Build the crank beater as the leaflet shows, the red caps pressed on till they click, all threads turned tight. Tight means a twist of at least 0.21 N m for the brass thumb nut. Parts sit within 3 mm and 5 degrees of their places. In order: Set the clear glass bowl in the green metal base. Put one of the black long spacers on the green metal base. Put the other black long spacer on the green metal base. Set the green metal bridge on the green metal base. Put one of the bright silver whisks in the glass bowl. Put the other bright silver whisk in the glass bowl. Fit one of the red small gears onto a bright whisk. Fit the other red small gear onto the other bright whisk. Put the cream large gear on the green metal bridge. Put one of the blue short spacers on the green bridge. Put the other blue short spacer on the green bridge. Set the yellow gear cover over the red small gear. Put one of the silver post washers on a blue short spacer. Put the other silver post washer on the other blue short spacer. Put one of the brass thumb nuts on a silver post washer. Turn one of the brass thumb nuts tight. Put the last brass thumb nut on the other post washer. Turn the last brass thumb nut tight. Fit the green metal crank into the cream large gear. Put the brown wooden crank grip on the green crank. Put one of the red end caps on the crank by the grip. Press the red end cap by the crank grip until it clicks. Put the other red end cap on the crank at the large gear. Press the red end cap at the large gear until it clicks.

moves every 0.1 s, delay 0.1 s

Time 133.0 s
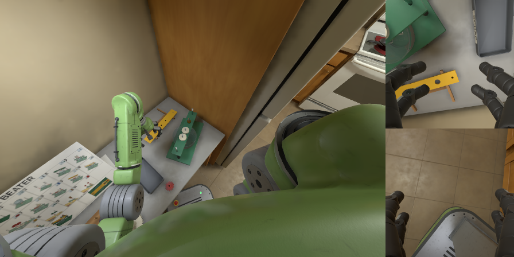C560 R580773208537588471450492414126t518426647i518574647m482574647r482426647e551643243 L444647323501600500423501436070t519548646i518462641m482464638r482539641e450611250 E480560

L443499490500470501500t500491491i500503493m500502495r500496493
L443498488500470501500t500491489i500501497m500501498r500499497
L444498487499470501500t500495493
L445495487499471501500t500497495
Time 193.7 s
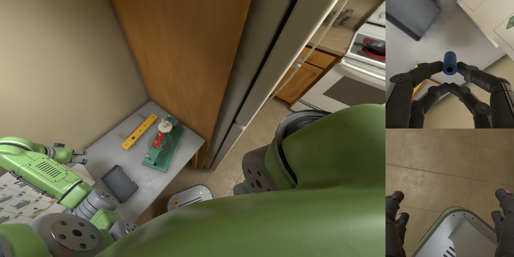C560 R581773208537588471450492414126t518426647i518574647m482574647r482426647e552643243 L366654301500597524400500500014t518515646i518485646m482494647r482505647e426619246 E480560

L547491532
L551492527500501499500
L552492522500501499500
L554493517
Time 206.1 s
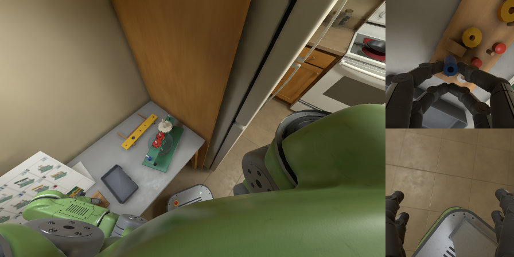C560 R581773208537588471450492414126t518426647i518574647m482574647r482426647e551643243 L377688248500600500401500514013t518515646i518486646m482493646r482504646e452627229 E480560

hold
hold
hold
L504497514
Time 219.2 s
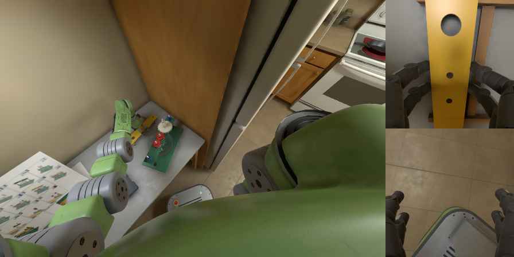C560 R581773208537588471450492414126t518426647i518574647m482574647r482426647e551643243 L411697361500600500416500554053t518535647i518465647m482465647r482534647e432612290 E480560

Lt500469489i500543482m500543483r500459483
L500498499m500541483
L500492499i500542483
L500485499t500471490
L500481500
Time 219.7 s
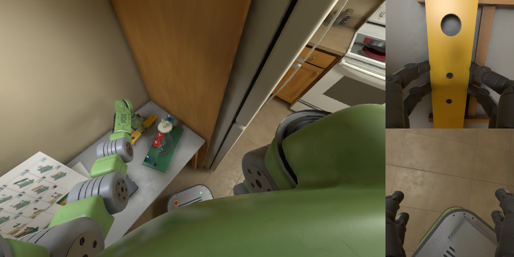C560 R581773208537588471450492414126t518426647i518574647m482574647r482426647e551643243 L411696360500600500416500554049t518532646i518467646m482467646r482533646e433612289 E480560

L501482499
L501488499
L501495499
hold
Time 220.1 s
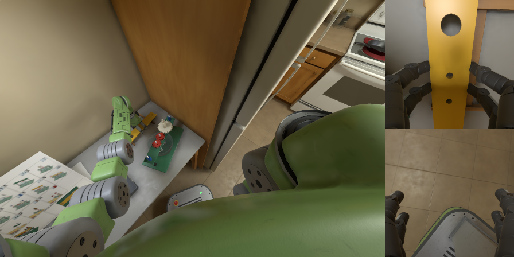C560 R581773208537588471450492414126t518426647i518574647m482574647r482426647e551643243 L411690361500600500416500554049t518532646i518467646m482467646r482533646e433613288 E480560

hold
B499501500
B495508500
B488521501
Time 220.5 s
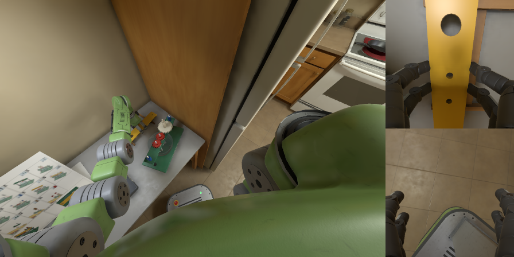C560 R581773208537588470450492414126t518426647i518574647m482574647r482426647e551643242 L411690361500600500416500554049t518532646i518467646m482467646r482533646e433613288 E480560

B482532502
B480533502
B485524501
hold
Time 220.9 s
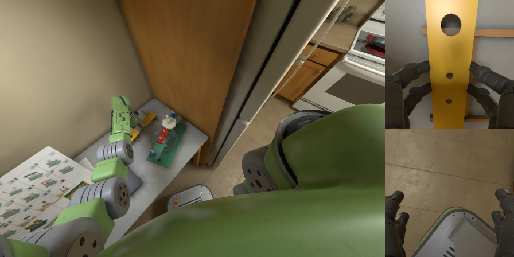C560 R580773207537588470450492414126t518426647i518574647m482574647r482426647e551642241 L410690360500600500416500554049t518532646i518467646m482467646r482533646e432613287 E480560

hold
hold
hold
hold
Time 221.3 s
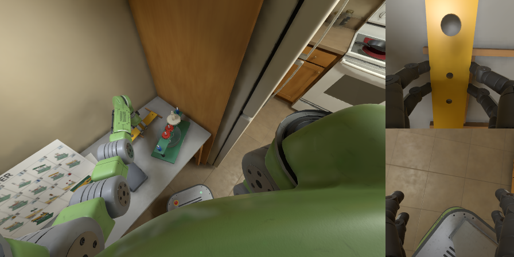C560 R581773209537588471450492414126t518426647i518574647m482574647r482426647e552643244 L412689362500600500416500554049t518532646i518467646m482467646r482533646e434613289 E480560

hold
hold
hold
hold
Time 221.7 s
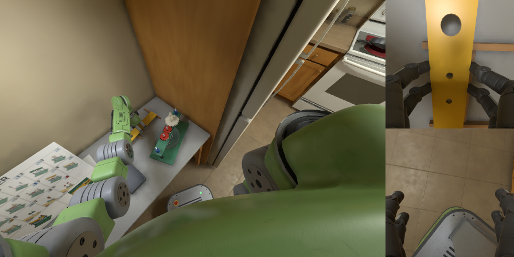C560 R581773208537588471450492414126t518426647i518574647m482574647r482426647e552643242 L411689361500600500416500554049t518532646i518467646m482467646r482533646e433613288 E480560

hold
L503484501
R501500499 L502466499500502500500
L503451496500506500500
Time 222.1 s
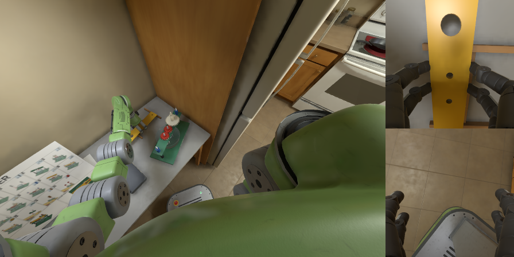C560 R580773208537588470450492414126t518426647i518574647m482574647r482426647e551643242 L411688360500600500416500554049t518532646i518467646m482467646r482533646e433613287 E480560

L507446492500512500500
L512448490500520500500
L516454488500526500500
L518465488499529500500
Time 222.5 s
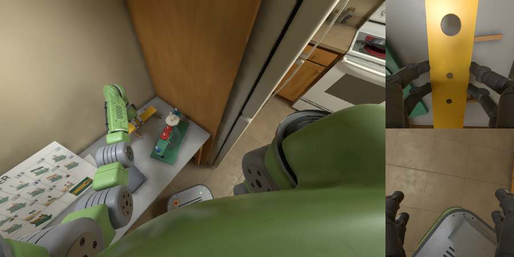C560 R581773208537588471450492414126t518426647i518574647m482574647r482426647e552643243 L414668359500600501426499567049t518532646i518467646m482467646r482533646e435611285 E480560

L519473488499530500500
L519480487499531500500
L519484487499531500500
L518487487499531500500
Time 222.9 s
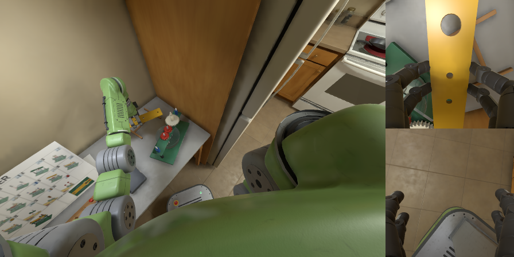C560 R581773208537588471450492414126t518426647i518574647m482574647r482426647e551643242 L421656354500600501459499591049t518532646i518467646m482467646r482533646e439608280 E480560

L519489488499530500500
L520491490499530500500
L521492492500530500500
L522493496500530499500
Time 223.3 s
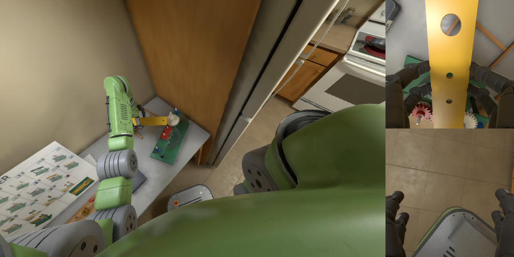C560 R581773208537588471450492414126t518426647i518574647m482574647r482426647e551643243 L428652350500600500501500600049t518532646i518467646m482467646r482533646e443605276 E480560

L521493499499530499500
L520493503499530500500
L519492507500530500500
L518493511500530500500
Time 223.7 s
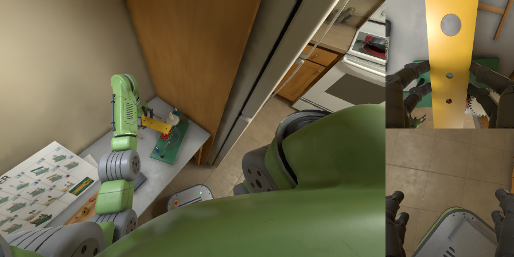C560 R581773208537588471450492414126t518426647i518574647m482574647r482426647e551643243 L437649350500600499543501590049t518532646i518467646m482467646r482533646e446602275 E480560

L517492513500530499500
L516493514500530499500
L515492515501530500500
L513492516501530500500
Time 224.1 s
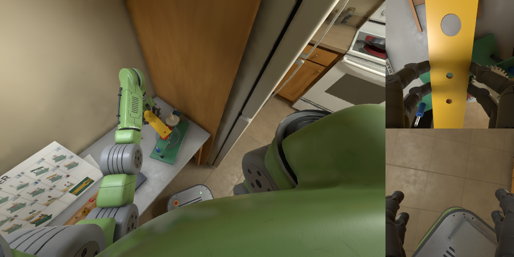C560 R581773208537588471450492414126t518426647i518574647m482574647r482426647e551643243 L444647355500600499577501564049t518532646i518467646m482467646r482533646e448597280 E480560

L513492516500530500500
L513492516500530499500
L513493516501530499500
L512492516501530500500e505491515
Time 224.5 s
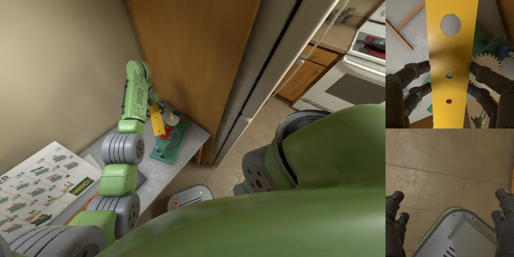C560 R581773208537588471450492414126t518426647i518574647m482574647r482426647e551643243 L450644362500600499596501526049t518532646i518467646m482467646r482533646e451591286 E480560

L512492516501530500500e506495516
L512492516501530500500e506492517
L512493515500528499500e505488515
L508494509500518500500
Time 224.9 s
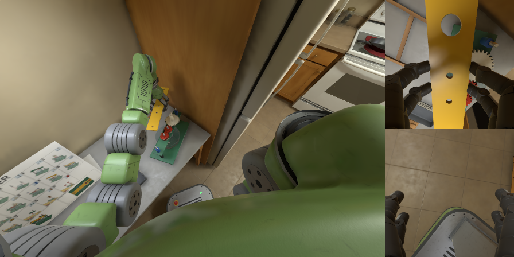C560 R581773208537588471450492414126t518426647i518574647m482574647r482426647e551643243 L455641369499600499599500484049t518532646i518467646m482467646r482533646e453588293 E480560

L502497503501507500500
hold
hold
L499498498
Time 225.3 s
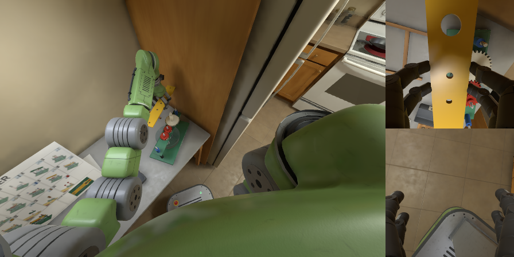C560 R580773207537588470450492414126t518426647i518574647m482574647r482426647e551643242 L457640372499600500595500468049t518532646i518467646m482467646r482533646e454585295 E480560

hold
L499499498
L498499497
hold
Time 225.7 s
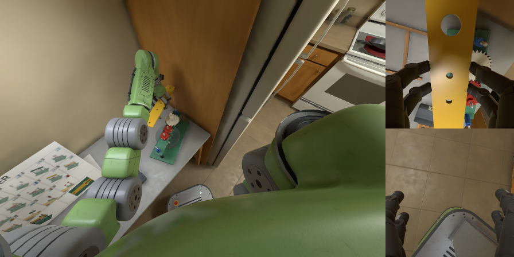C560 R581773208537588471450492414126t518426647i518574647m482574647r482426647e551643243 L457640372500600500595500468049t518532646i518467646m482467646r482533646e454586295 E480560

hold
hold
L503499489
L507500478
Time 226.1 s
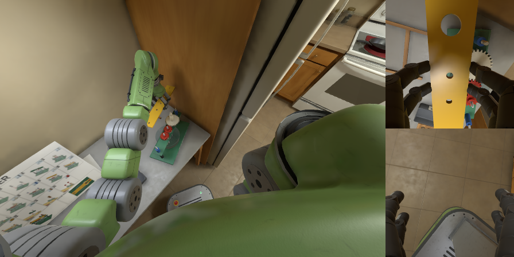C560 R581773208537588471450492414126t518426647i518574647m482574647r482426647e551643243 L456640371500600500595500468049t518532646i518467646m482467646r482533646e454586294 E480560

L509501471
L509501470
L509501471
L509502471
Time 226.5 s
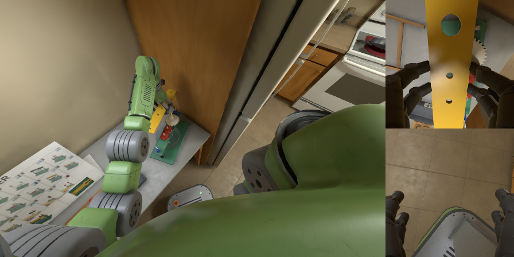C560 R581773208537588471450492414126t518426647i518574647m482574647r482426647e551643242 L459641362500600500595500468049t518532646i518467646m482467646r482533646e455590285 E480560

L508502472
L508502471
L509501472
L508501474
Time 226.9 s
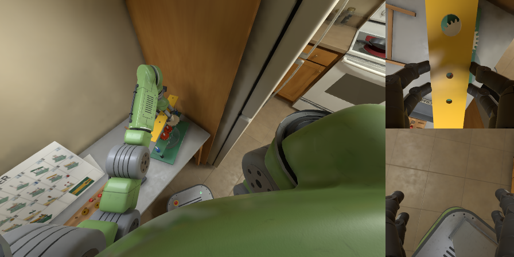C560 R580773208537588471450492414126t518426647i518574647m482574647r482426647e551643243 L463642351500600501595500468049t518532646i518467646m482467646r482533646e456594275 E480560

L505500483
hold
hold
hold
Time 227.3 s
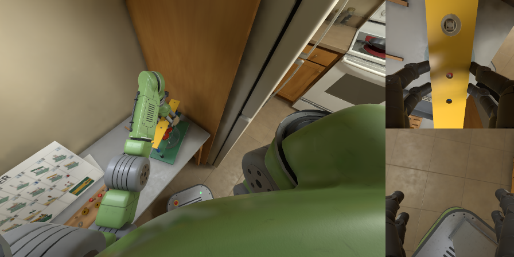C560 R580773208537588471450492414126t518426647i518574647m482574647r482426647e551643243 L465642344500600500595501468049t518532646i518467646m482467646r482533646e456596269 E480560

hold
hold
L500500499
hold
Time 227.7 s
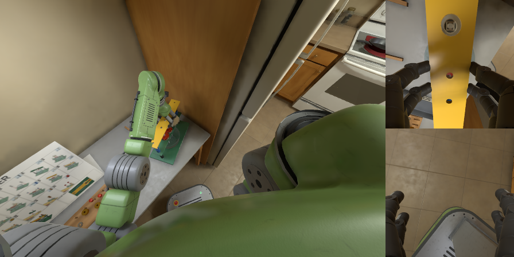C560 R580773208537588471450492414126t518426647i518574647m482574647r482426647e551643243 L465642344500600500595500468049t518532646i518467646m482467646r482533646e456596269 E480560

L500500499
hold
hold
L500508499
L499517499
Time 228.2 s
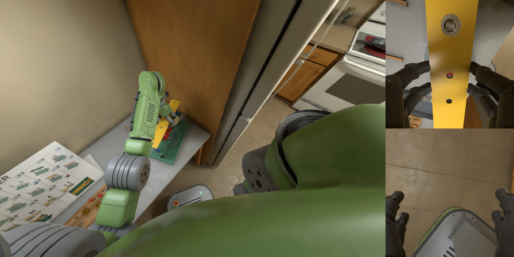C560 R580773208537588471450492414126t518426647i518574647m482574647r482426647e551643243 L465643344500600500595500468049t518532646i518467646m482467646r482533646e456596269 E480560

L499523499
L499521499
L500516499
L500509499
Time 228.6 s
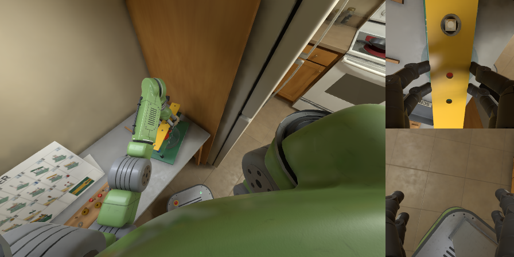C560 R580773208537588471450492414126t518426647i518574647m482574647r482426647e551643243 L465651344500600500595500468049t518532646i518467646m482467646r482533646e456601269 E480560

L500506499
L500505499
hold
hold
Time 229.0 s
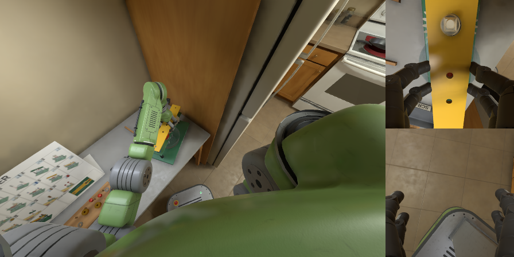C560 R580773208537588471450492414126t518426647i518574647m482574647r482426647e551643243 L465654344500600500595500468049t518532646i518467646m482467646r482533646e456603268 E480560

L499500499
hold
hold
L500502499
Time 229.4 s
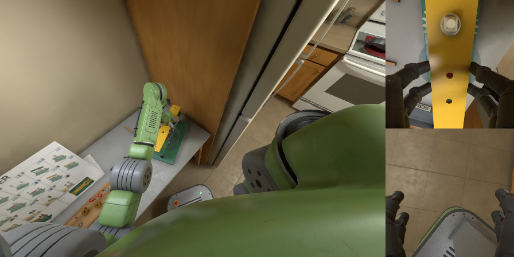C560 R580773208537588471450492414126t518426647i518574647m482574647r482426647e551643243 L465655344500600500595500468049t518532646i518467646m482467646r482533646e456603268 E480560

L500506499
L500509499
L500510499
L500509499
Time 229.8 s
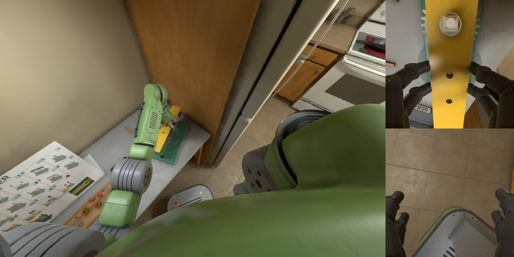C560 R580773208537588471450492414126t518426647i518574647m482574647r482426647e551643243 L465657344500600500595500468049t518532646i518467646m482467646r482533646e456604268 E480560

L500507499
L499504499
hold
hold
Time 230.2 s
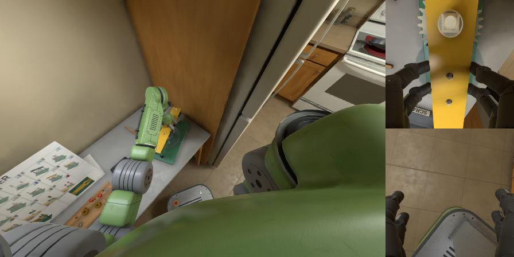C560 R580773208537588471450492414126t518426647i518574647m482574647r482426647e551643243 L465660344500600500595500468049t518532646i518467646m482467646r482533646e456606268 E480560

hold
Lt500472490i500540485m500539484r500462486
Lt500486497i500520496m500520495r500481496
Lt500501500i500500501m500500501r500500501
L500502499i500499500m500499500r500501500
Lt500501500i500499500m500499500r500501500
Lt500501500i500499500m500499500r500501500
Lt500503500i500498500m500498500r500502500
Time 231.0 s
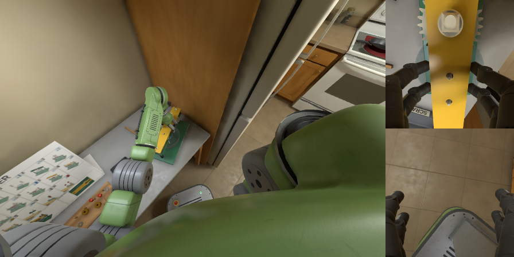C560 R580773208537588471450492414126t518426647i518574647m482574647r482426647e551643243 L465660344500600500595500468054t518535646i518465647m482465647r482535647e456606268 E480560

Lt500507500i500494500m500494500r500506500
Lt500505500
hold
Lt500499500i500501500m500501500r500499500
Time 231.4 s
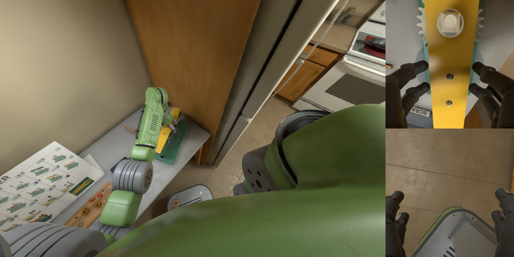C560 R580773208537588471450492414126t518426647i518574647m482574647r482426647e551643243 L465661344500600500595500468064t518540646i518460647m482460647r482540647e456606268 E480560

L498490499500499500500t500494500i500507500m500507500r500493500
L496476498500497500500t500488500i500512500m500512500r500488500
L488468494499493500500t500488500i500512500m500512500r500488500
L478470489498487500500t500488500i500513500m500512500r500488500
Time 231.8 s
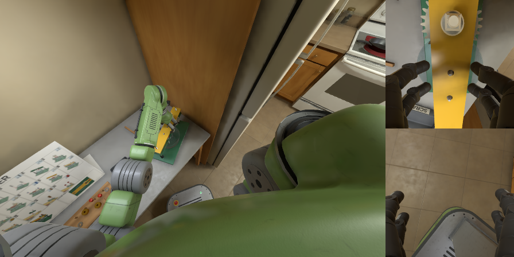C560 R580773208537588471450492414126t518426647i518574647m482574647r482426647e551643243 L464656344500600500595500470053t518534647i518465647m482465647r482534647e456604268 E480560

L467480483496480500500t500495500i500505500m500505500r500495500
L459493477494475500500t500492498i500513497m500513497r500487497
L454506473493472500500t500498500i500503500m500503500r500497500e485507488
L453515471494470500500t500498500i500504499m500503499r500496499
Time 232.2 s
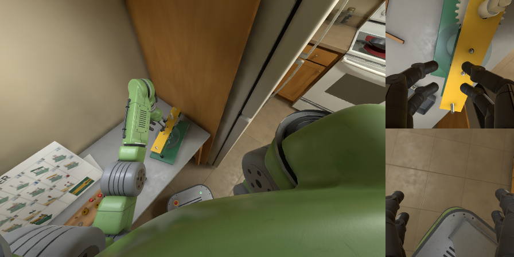C560 R580773208537588471450492414126t518426647i518574647m482574647r482426647e551643243 L453648338500600496600499494030t518523646i518477646m482477646r482523646e452600265 E480560

L454521470494470500500t500488496i500517494m500516494r500483494
L455522469494470499500t500499501i500500501m500501501r500500501
L456522468494471498500t500496499i500506499m500506499r500495499
L457522466494471498500t500505502i500492503m500493503r500508503
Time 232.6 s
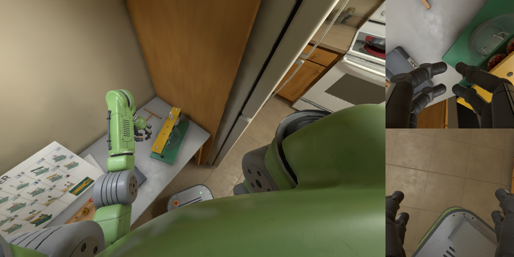C560 R581773208537588471450492414126t518426647i518574647m482574647r482426647e551643243 L434655326505599489593499536010t518515644i518489644m482488643r482511643e446605258 E480560

L459522464494471497500
L460522463495471497500
L461523461496471497500m500497501
R500500500 L462522461496471496500
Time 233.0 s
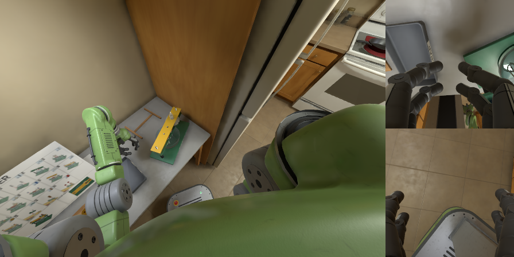C560 R581773208537588471450492414126t518426647i518574647m482574647r482426647e551643243 L417664311516598485571499571022t518519646i518482646m482482646r482518646e440610251 E480560

L464521460496471496500
L465521459497471496500
L466522457498471495500
L467522456498471495500
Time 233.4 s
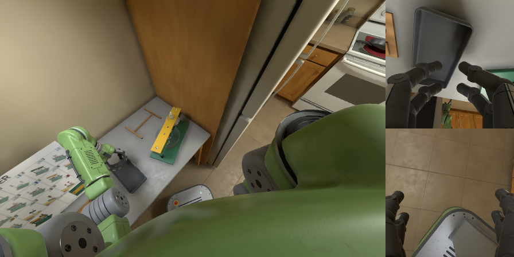C560 R581773208537588471450492414126t518426647i518574647m482574647r482426647e551643243 L403673295527596490536500593023t518520646i518481647m482481647r482519646e437616245 E480560

L469522455499471495500
L471522454499471495500
L475520457500473496500
L479517463500477497500
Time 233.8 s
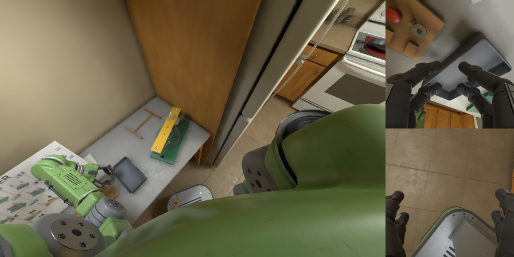C560 R581773208537588471450492414126t518426647i518574647m482574647r482426647e551643243 L390682277537593503495499600023t518520646i518481647m482481647r482519646e434621238 E480560

L486511475500485498500
L494505488
L499501498499499500500
hold
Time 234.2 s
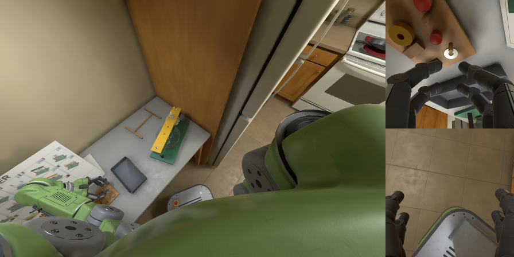C560 R581773208537588471450492414126t518426647i518574647m482574647r482426647e552643243 L384687267539591512472499596023t518520646i518481647m482481647r482519646e432624235 E480560

hold
L503501502498498506500
L505504504495495514500e528508494
L507509504495494515500
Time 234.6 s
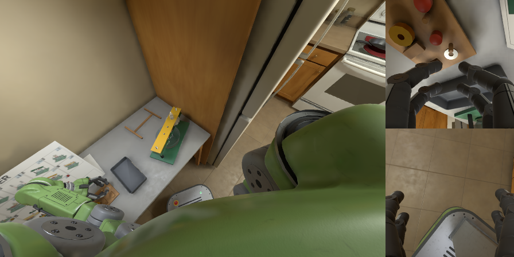C560 R581773208537588471450492414126t518426647i518574647m482574647r482426647e552643243 L384688267537592511471500596023t518520646i518481647m482481647r482519646e433624235 E480560

L505513503497496510500
L502515501
L500514501i500501500m500501500
L499510500t500496500i500505500m500505500r500496500
